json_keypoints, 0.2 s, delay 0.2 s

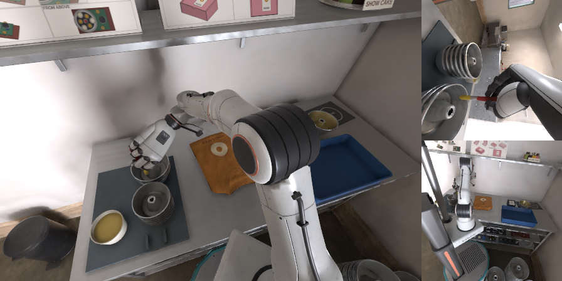R 222 600 1085, -28 69 -67, -95 -28 11, 7, tips 21 51 176, 33 80 177, 9 80 180, -15 61 79, -31 60 72. Base. Head 26 50. Camera 10 193 1645, 58 28 -77, 44 -90 0
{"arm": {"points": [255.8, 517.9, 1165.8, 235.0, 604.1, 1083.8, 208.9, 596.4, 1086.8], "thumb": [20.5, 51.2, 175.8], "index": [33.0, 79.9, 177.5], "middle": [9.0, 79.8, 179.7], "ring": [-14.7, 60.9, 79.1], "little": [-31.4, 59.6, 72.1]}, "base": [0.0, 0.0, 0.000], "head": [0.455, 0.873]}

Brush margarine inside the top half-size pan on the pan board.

{"arm": {"points": [267.5, 472.6, 1150.8, 243.6, 557.9, 1069.2, 224.0, 552.1, 1071.4], "thumb": [23.5, 76.6, 166.7], "index": [30.0, 64.8, 171.5], "middle": [8.6, 69.3, 174.6], "ring": [-14.2, 60.6, 79.0], "little": [-30.7, 59.5, 72.2]}}
